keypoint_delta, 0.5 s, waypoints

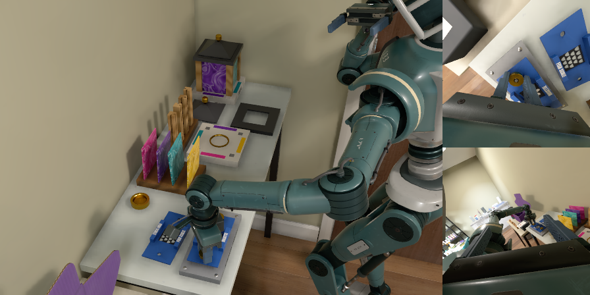R 340 533 1135, -64 7 -76, -73 25 64, 110. L -40 928 724, 0 100 0, -37 0 93, 29. Base. Camera 974, 0 63 77, 100 0 0

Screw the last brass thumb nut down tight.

R500500500 L500500501546500481454500519 B500500500
